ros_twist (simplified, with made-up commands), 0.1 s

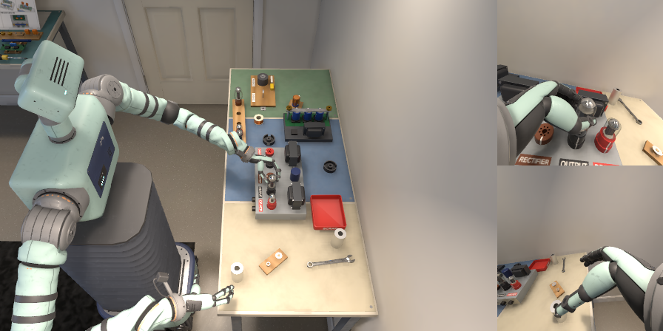R 407 -309 269, 28 77 -57, 94 -34 0, 81, tips 13 -10 103, 18 89 104, 3 90 105. L 586 123 134, 32 -79 -52, -93 -37 -2, 22, tips 18 -21 104, 19 -55 106, 4 -57 105. Base. Camera 498 -658 1262, 0 60 -80, 100 0 0

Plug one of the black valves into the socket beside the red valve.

right_twist: {linear: {x: 0.004, y: -0.001, z: -0.002}, angular: {x: 0.00, y: 0.00, z: 0.00}}
right_gripper: {position: 0.081}
right_thumb: {thumb_x: 0.000, thumb_y: 0.000, thumb_z: 0.000}
right_index: {index_x: 0.000, index_y: 0.000, index_z: 0.000}
right_middle: {middle_x: 0.000, middle_y: 0.000, middle_z: 0.000}
left_twist: {linear: {x: 0.003, y: 0.000, z: 0.048}, angular: {x: 0.00, y: 0.00, z: 0.00}}
left_gripper: {position: 0.008}
left_thumb: {thumb_x: 0.000, thumb_y: 0.000, thumb_z: 0.000}
left_index: {index_x: 0.000, index_y: 0.000, index_z: 0.000}
left_middle: {middle_x: 0.000, middle_y: 0.000, middle_z: 0.000}
cmd_vel: {linear: {x: 0.000, y: 0.000}, angular: {z: 0.00}}
